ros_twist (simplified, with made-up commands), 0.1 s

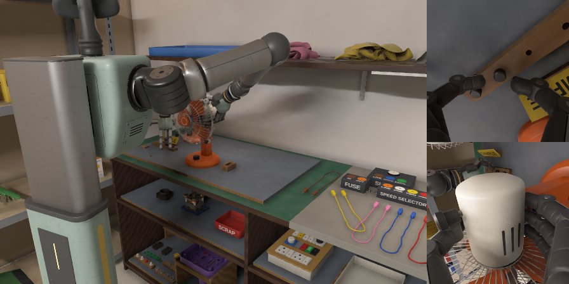R 631 -72 1021, 20 78 -59, -12 -58 -81, 67, tips 0 -47 144, 23 36 146, 0 37 146, -23 38 146. L 699 203 822, 0 0 -100, 87 50 -1, 28, tips 0 24 129, 23 -102 129, 0 -22 131, -23 -103 129. Base. Camera -673 -732 1369, 85 41 -31, 43 -90 -2

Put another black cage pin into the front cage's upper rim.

right_twist: {linear: {x: 0.000, y: 0.000, z: 0.000}, angular: {x: 0.00, y: 0.00, z: 0.00}}
right_gripper: {position: 0.052}
right_thumb: {thumb_x: 0.000, thumb_y: 0.000, thumb_z: 0.000}
right_index: {index_x: 0.000, index_y: 0.000, index_z: 0.000}
right_middle: {middle_x: 0.000, middle_y: 0.000, middle_z: 0.000}
right_ring: {ring_x: 0.000, ring_y: 0.000, ring_z: 0.000}
left_twist: {linear: {x: 0.002, y: -0.003, z: -0.031}, angular: {x: 0.00, y: 0.00, z: 0.00}}
left_gripper: {position: 0.028}
left_thumb: {thumb_x: 0.000, thumb_y: 0.000, thumb_z: 0.000}
left_index: {index_x: 0.000, index_y: 0.000, index_z: 0.000}
left_middle: {middle_x: 0.000, middle_y: 0.000, middle_z: 0.000}
left_ring: {ring_x: 0.000, ring_y: 0.000, ring_z: 0.000}
cmd_vel: {linear: {x: 0.000, y: 0.000}, angular: {z: 0.00}}
